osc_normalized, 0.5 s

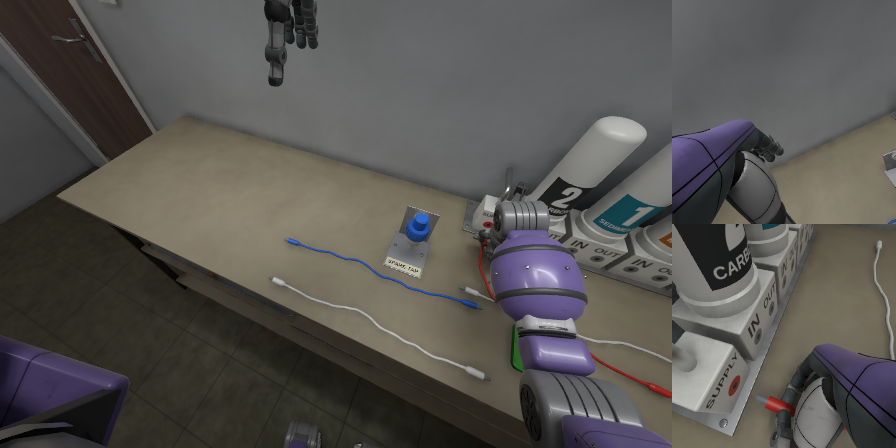R 581 -262 32, 49 35 -80, -16 -86 -48, 1, tips 18 34 106, 19 56 109, 6 45 62, -10 43 55. L 460 152 472, 0 0 -100, -100 0 0, 96, tips 15 12 123, 21 -106 124, 4 -106 125, -13 -107 122. Base. Head 14 52. Camera 130 18 589, 60 15 -79, 24 -97 0

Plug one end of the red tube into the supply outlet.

[0.087, -0.035, 0.002, 0.014, 0.119, -0.001, 1.00, 0.000, 0.000, 0.000, 0.000, 0.000, 0.000, 0.000, 0.000, 0.000, 0.000, 0.000, 0.000, 0.000, 0.000, 0.000, 0.000, 0.000, 0.000, -1.00, 0.000, 0.000, 0.000, 0.000, 0.000, 0.000, 0.000, 0.000, 0.000, 0.000, 0.000, 0.000, 0.000, 0.000, 0.000, 0.000, 0.000]
